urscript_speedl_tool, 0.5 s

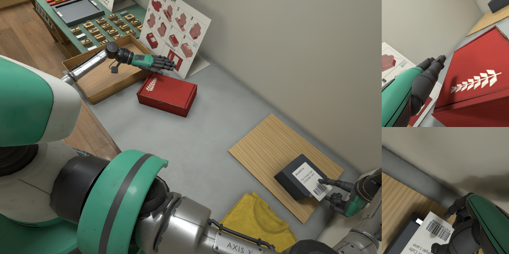R 472 634 157, -34 81 48, 47 59 -66, 34, tips 16 13 125, 15 80 125, 7 44 74, -10 41 66, -21 39 59. L -136 679 697, 44 90 0, -90 44 0, 30, tips 55 -104 75, 26 -143 97, 5 -153 102, -18 -145 97, -40 -123 85. Base. Camera 734, 4 85 52, 100 -4 0

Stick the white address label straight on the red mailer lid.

speedl(in_tool([0.001, 0.014, 0.018, 0.00, 0.00, 0.00]), a=5) # right
rq_move(164) # right
set_thumb([0.000, 0.000, 0.000]) # right
set_index([0.000, 0.000, 0.000]) # right
set_middle([0.000, 0.000, 0.000]) # right
set_ring([0.000, 0.000, 0.000]) # right
set_little([0.000, 0.000, 0.000]) # right
speedl(in_tool([0.000, 0.000, 0.000, 0.00, 0.00, 0.00]), a=5) # left
rq_move(176) # left
set_thumb([0.000, 0.000, 0.000]) # left
set_index([0.000, 0.000, 0.000]) # left
set_middle([0.000, 0.000, 0.000]) # left
set_ring([0.000, 0.000, 0.000]) # left
set_little([0.000, 0.000, 0.000]) # left
set_base([0.000, 0.000, 0.000])
